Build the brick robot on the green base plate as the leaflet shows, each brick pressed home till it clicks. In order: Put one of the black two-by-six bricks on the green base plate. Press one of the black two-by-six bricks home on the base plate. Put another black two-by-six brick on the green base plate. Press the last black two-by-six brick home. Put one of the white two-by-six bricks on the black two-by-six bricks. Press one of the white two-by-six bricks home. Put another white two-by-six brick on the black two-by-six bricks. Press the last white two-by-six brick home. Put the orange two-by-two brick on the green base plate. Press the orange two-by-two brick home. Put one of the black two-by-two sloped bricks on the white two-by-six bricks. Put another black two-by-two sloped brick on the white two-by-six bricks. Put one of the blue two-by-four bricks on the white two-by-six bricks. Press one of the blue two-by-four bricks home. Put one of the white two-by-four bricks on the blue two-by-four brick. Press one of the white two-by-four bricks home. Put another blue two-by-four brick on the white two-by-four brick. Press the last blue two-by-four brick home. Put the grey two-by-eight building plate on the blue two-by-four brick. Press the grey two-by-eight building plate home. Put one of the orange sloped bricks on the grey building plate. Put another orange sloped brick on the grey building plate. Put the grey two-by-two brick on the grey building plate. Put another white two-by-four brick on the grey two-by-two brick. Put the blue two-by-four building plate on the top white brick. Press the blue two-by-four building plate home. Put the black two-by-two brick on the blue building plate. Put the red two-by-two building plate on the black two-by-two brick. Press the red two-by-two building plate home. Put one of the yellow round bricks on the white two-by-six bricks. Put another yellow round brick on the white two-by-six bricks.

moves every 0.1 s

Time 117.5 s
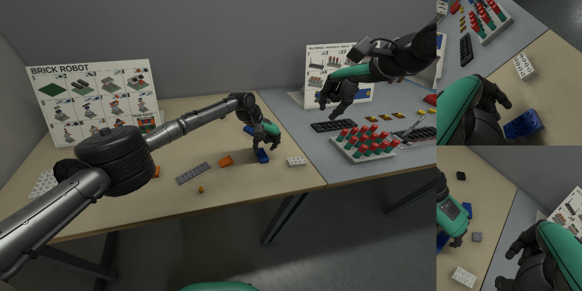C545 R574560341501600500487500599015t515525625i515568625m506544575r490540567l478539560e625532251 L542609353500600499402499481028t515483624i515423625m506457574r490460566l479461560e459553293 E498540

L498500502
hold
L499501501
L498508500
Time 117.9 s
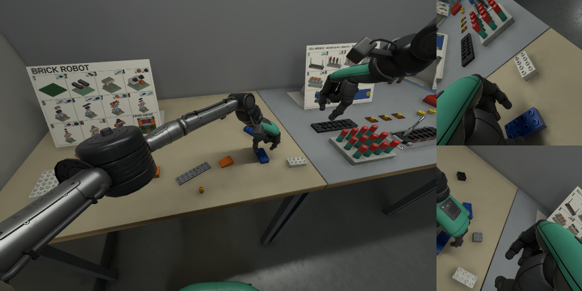C545 R574560342501600500487500599015t515525625i515568625m506544575r490540567l478539560e625532251 L542609354500600500402500480028t515483624i515423625m506457574r490460566l479461560e459554293 E498540

L496515499e498503501
L496516500e499502500
L498513500
L500508499
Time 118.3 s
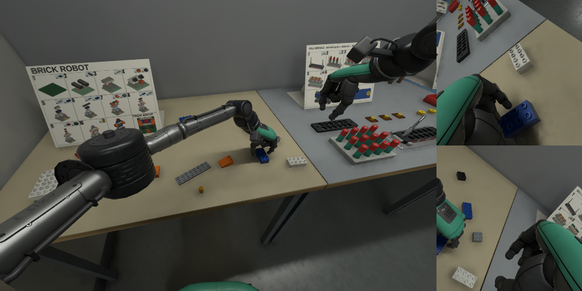C545 R574560341501600500487500599015t515525625i515568625m506544575r490540567l478539560e625532251 L541615354500600500402500480028t515483624i515423625m506457574r490460566l479461560e459555292 E498540

hold
hold
hold
Lt500494500i500505500
Lt500488500i500510500
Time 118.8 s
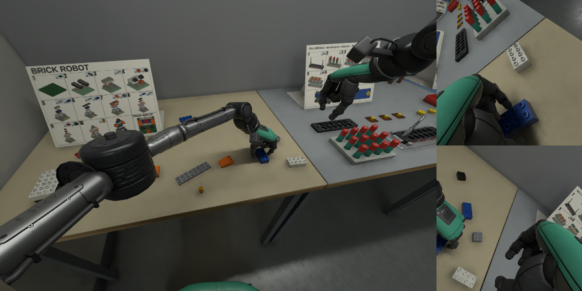C545 R574560341501600500487500599015t515525625i515568625m506544575r490540567l478539560e625532251 L541616354500600500402500480027t515482624i515424625m506457574r490460566l479461560e459555292 E498540

L500500500t500487500i500512500
Lt500492500
L500500500t501495498i501505498m500500499r500500499l500500499
Lt502486495i502514495m500500497r500500497l500500498
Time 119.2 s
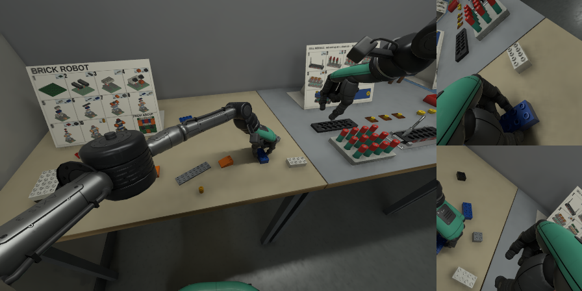C545 R574560341501600500487500599015t515525625i515568625m506544575r490540567l478539560e625532251 L541616354500600500402500480015t515474625i515431626m506457574r490460566l479461560e459555292 E498540

Lt502477492i503522492l501500497
Lm500500497r500500497
Lt502477493i503522493m500500497r500500497l501499497
Lm500500497r500500497
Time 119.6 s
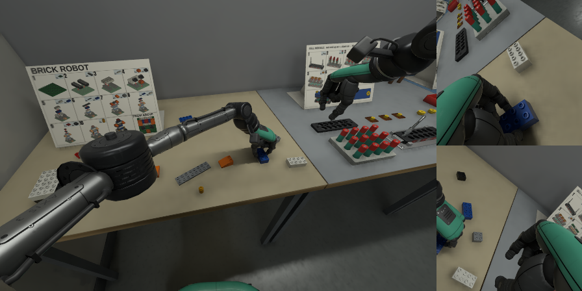C545 R574560341501600500487500599015t515525625i515568625m506544575r490540567l478539560e625532251 L541616354500600500402500480014t515473624i515433625m506456570r490460563l479461556e460555292 E498540

L499493500m500500497r500500497l500500498
L498481499m500500497r500500497l500500498
L490472498
L478470495m500500497r500499497l500499498
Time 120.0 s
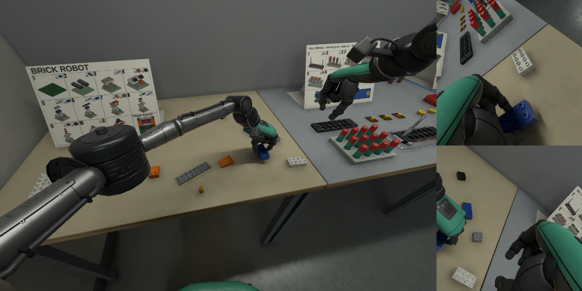C545 R574560341501600500487500599015t515525625i515568625m506544575r490540567l478539560e625532251 L539609354500600501402500480014t515473624i515433625m507456566r490460559l479460554e454553293 E498540

L465473493e453489505
L455479491e447491501
L450485489i504522493m500499498r500499499l500499499e446495496
L449489489499499500500e448497491
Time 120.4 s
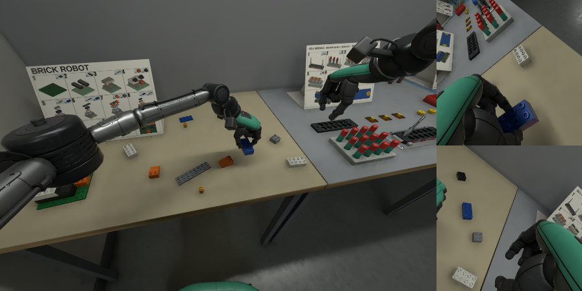C545 R574560341501600500487500599015t515525625i515568625m506544575r490540567l478539560e625532251 L521599350500600501402500480014t515473624i515433625m507456564r490459557l479459552e432549294 E498540

L448491489e451498487
L448493489r499499499l500499499e454498484
L447495489499499500500e456499481
L447496490e459499479
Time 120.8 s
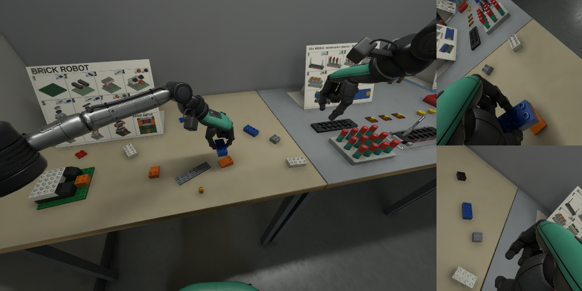C545 R574560341501600500487500599015t515525625i515568625m506544575r490540567l478539560e625532251 L498596345500600502402501478014t515473624i516433625m507455563r490458556l478458551e411549287 E498540

L447497490e462498477
L447498489e465498475
L448498489499499500500e467497473
L448498489
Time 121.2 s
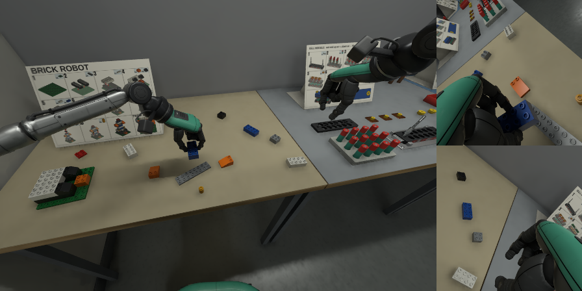C545 R574560341501600500487500599015t515525625i515568625m506544575r490540567l478539560e625532251 L476595341500600501403501477014t515473624i516433625m507455563r490458556l478458551e395547275 E498540

L447499490
L447499490499499500500
L447499490
L447499490
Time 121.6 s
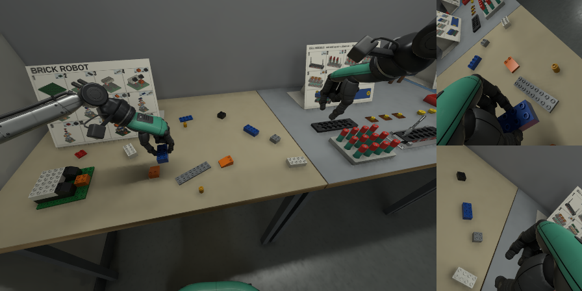C545 R574560341501600500487500599015t515525625i515568625m506544575r490540567l478539560e625532251 L453594336501600501403501476014t515473624i516433625m507455563r490458556l478458551e384546262 E498540

L448500490499499501500e483491472
L448500490
L448499490
L448501489500499500500
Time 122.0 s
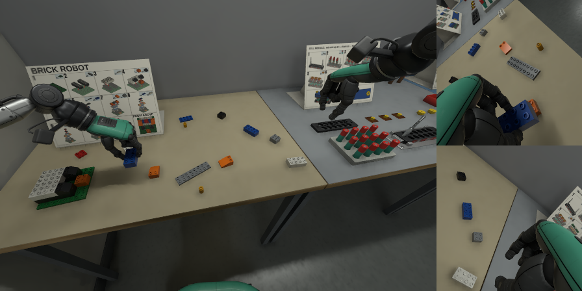C545 R574560341501600500487500599015t515525625i515568625m506544575r490540567l478539560e625532251 L430594331500600500403500475014t515473624i516433625m507455563r490458556l478458551e377543250 E498540

L448501490
L448501490
L448501490
L448501490499499501500
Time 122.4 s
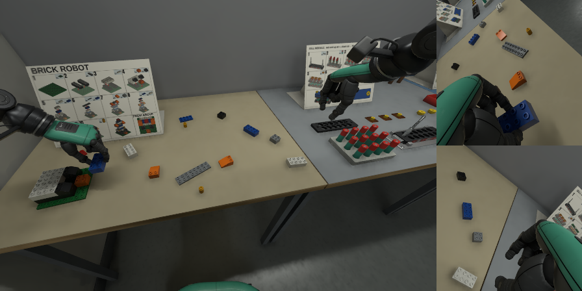C545 R574560341501600500487500599015t515525625i515568625m506544575r490540567l478539560e625532251 L407595327501600501403501474014t515473624i516433625m507455563r490458556l478458551e374541241 E498540

L448502490
L448503490500499501500
L450503490
L454505490
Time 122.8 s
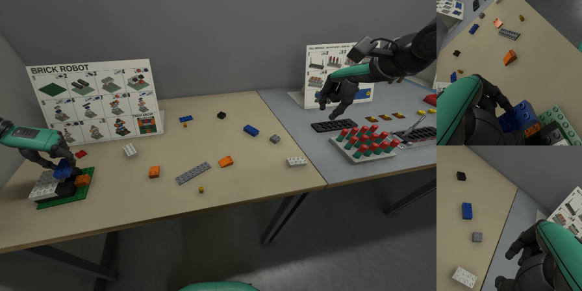C545 R574560341501600500487500599015t515525625i515568625m506544575r490540567l478539560e625532251 L384596322500600501404501472014t515473624i516433625m507455563r490458556l478458551e373540237 E498540

L459507492499499500500
L466510494
L477510496500500501500
L489505497
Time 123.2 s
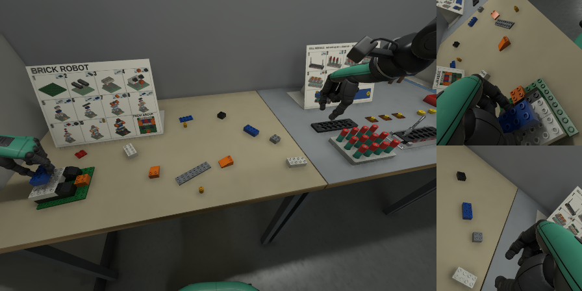C545 R574560341501600500487500599015t515525625i515568625m506544575r490540567l478539560e625532251 L369600319501600500404501472014t515473624i516433625m507455563r490458556l478458551e374541239 E498540

hold
L500499500
hold
L501501500
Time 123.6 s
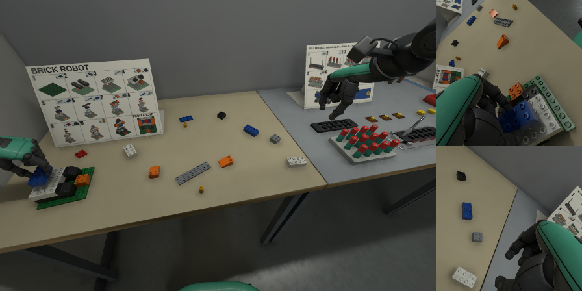C545 R574560341501600500487500599015t515525625i515568625m506544575r490540567l478539560e625532251 L368600319500600500404500472014t515473624i516433625m507455563r490458556l478458551e374541239 E498540

L502505499
L501508499500499500500
L500507499
L500505499e500497500
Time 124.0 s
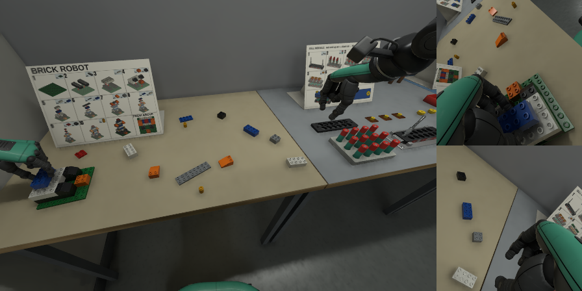C545 R574560341501600500487500599015t515525625i515568625m506544575r490540567l478539560e625532251 L369603319500600500404500471014t515473624i516433625m507455563r490458556l478458551e374542239 E498540

L501504500
L500502500
hold
hold
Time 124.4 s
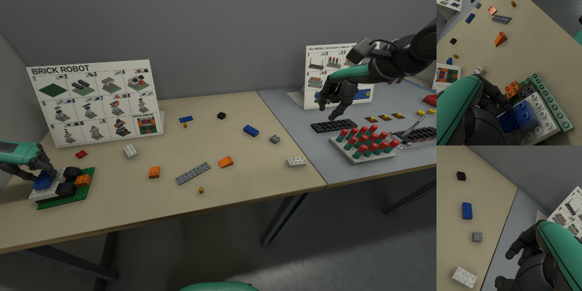C545 R574561342501600500487500599015t515525625i515568625m506544575r490540567l478539560e625532251 L369604319500600500404500471014t515473624i516433625m507455563r490458556l478458551e374541239 E498540

hold
L500499499500501500500
hold
Lt504477493r500499500
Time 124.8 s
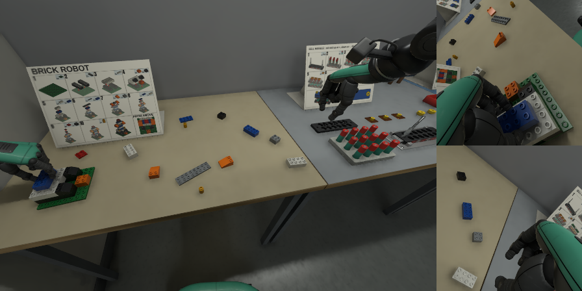C545 R574561342501600500487500599015t515525625i515568625m506544575r490540567l478539560e625532251 L369604318500600500404500472014t515473624i516433625m507455563r490458556l478458551e374541239 E498540

hold
L500500500
L500501500
L500504500
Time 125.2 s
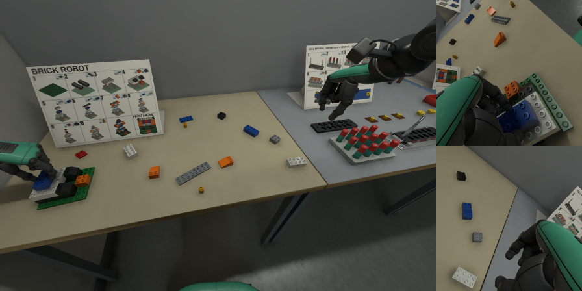C545 R574561342501600500487500599015t515525625i515568625m506544575r490540567l478539560e625532251 L369604319500600501404500472014t515473624i516433625m507455563r490457556l478458551e374541239 E498540

L500505499
L500507499
L500509500
L500500500
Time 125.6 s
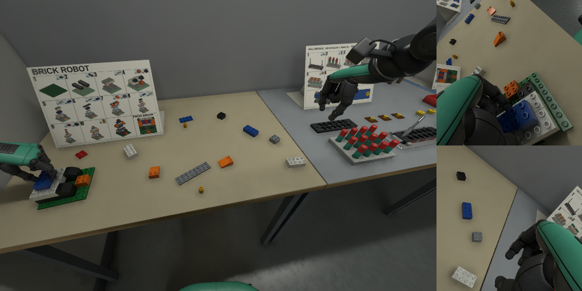C545 R574561342501600500487500599015t515525625i515568625m506544575r490540567l478539560e625532251 L369605319500600501404500472014t515473624i516433625m507455563r490457556l478458551e373542240 E498540

hold
hold
hold
hold
hold
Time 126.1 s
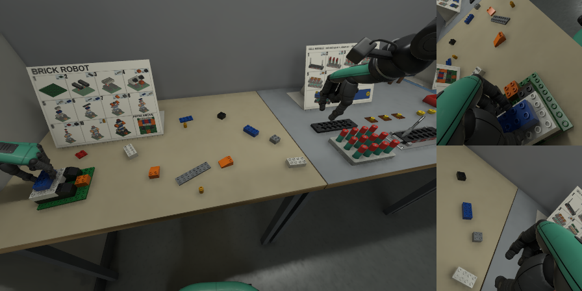C545 R574561342501600500487500599015t515525625i515568625m506544575r490540567l478539560e625532251 L369604318500600500404500472015t516474624i516432625m507455563r490457556l478458551e374541239 E498540

Lt501488497i501511497
L500500500t499500500i500501500
Lt500501500i500499500
Lt500501500i500498500
Lt500502500i500498500
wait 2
L500499500t500502500m500501502r500501502l500501501
L500492500m500501506r500502503l500502504
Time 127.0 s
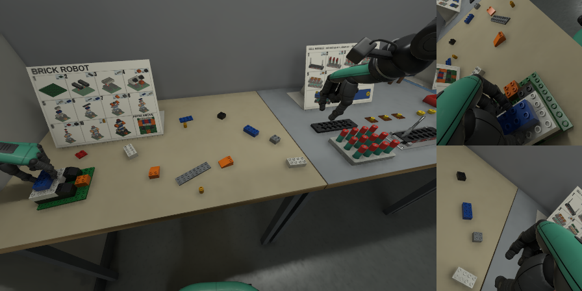C545 R574561342501600500487500599015t515525625i515568625m506544575r490540567l478539560e625532251 L369604318500600500404500472019t515477624i516429625m507456563r490457557l478458551e374541239 E498540

L500482500i499499500m500502507r500503505l501503504
L500481499500496500500m500501507r500501506l501501505
L500490499500489500500m500500505
L500497500500484500500m500499504r500500504l500500503
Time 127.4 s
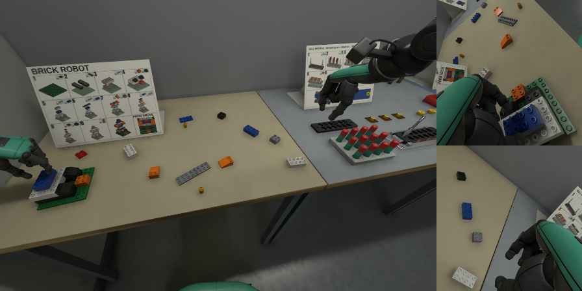C545 R574561342501600500487500599015t515525625i515568625m506544575r490540567l478539560e625532251 L369598318500600500406500465020t515478624i515429625m507457572r490459563l478460557e373539236 E498540

L500500499500481500500r500500502
L500500499500478500500r500500502l500500502
L500499499500476500500r500500501
L500499499500476500500l501500501
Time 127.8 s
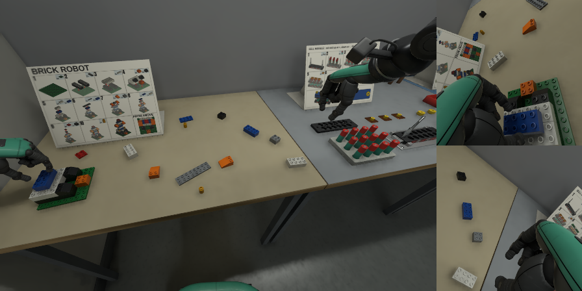C545 R574561342501600500487500599015t515525625i515568625m506544575r490540567l478539560e625532251 L369598318500600500423499437021t515478624i515428625m507457574r490459566l478461559e372535227 E498540

L500499499500478500500
L500499499500480500500
L501499499501482499500
L500500499501487500500
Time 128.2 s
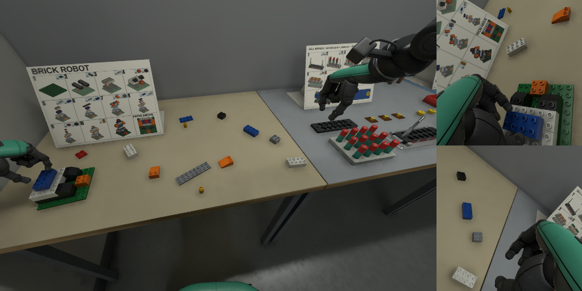C545 R574561342501600500487500599015t515525625i515568625m506544575r490540567l478539560e625532251 L369598318500600500446500416021t515478624i515428625m507457574r490460566l479461559e372531220 E498540

L500500500500494500500
hold
hold
hold
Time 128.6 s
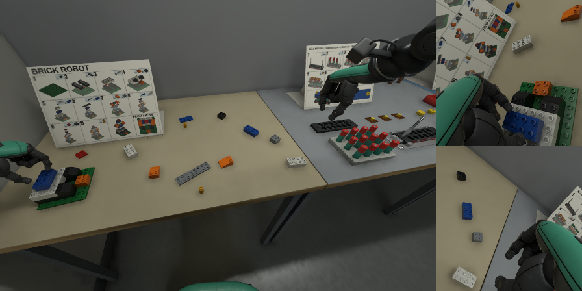C545 R574561342501600500487500599015t515525625i515568625m506544575r490540567l478539560e625532251 L369598318500600500451500413021t515478624i515428625m507457574r490460566l479461559e372531219 E498540

Lt500495500i500505500
Lt500489500i501510500
Lt500488500i501511500
Lt500498500i500502500
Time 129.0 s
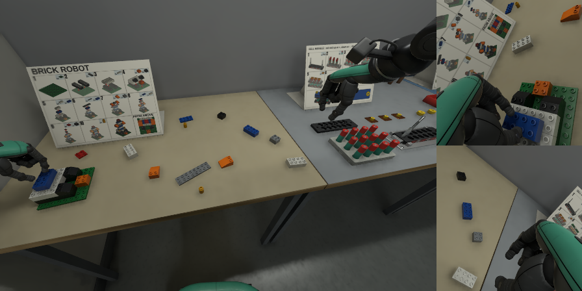C545 R574561342501600500487500599015t515525625i515568625m506544575r490540567l478539560e625532251 L369598318500600500451500413006t515468624i516438625m507457574r490460566l479461559e372531219 E498540

Lt501492498i501508498m500500499r500500499l500500499
Lt500497500i500504500m499500500r500500501l500500501
Lt500494499i500505499r500500499l500501500
Lt501488496i502511496m500500497r500500497l500500498
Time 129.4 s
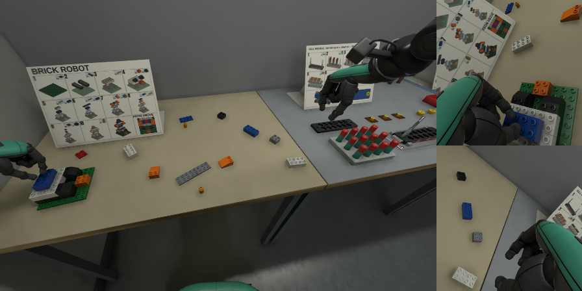C545 R574561342501600500487500599015t515525625i515568625m506544575r490540567l478539560e625532251 L369598318500600500451500413000t516463624i516443624m506457574r490460566l479461559e372531219 E498540

Lt500502500i500499500m500500501r500501500l501500500
Lt500496499i500504499m501500500r500500499l500499500
Lt499505502i499494502m500500502r500500502l500500502
Lt500499500i499500500l500500501
Lt501490497i502508497m500500498r500499498l500500498
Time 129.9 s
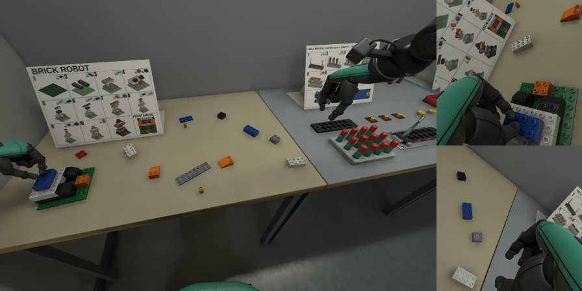C545 R574561342501600500487500599015t515525625i515568625m506544575r490540567l478539560e625532251 L369598318500600500451500413000t516462623i516444624m506457574r490460566l479461560e372531219 E498540

Lt500500501i500498501m500500501r500500501l501500500
L499501500t500495499i500503499m500500499r500500499l500500499
L499502500t499506502i499495502m500500501r500500502l500500501
L499504500r500500501
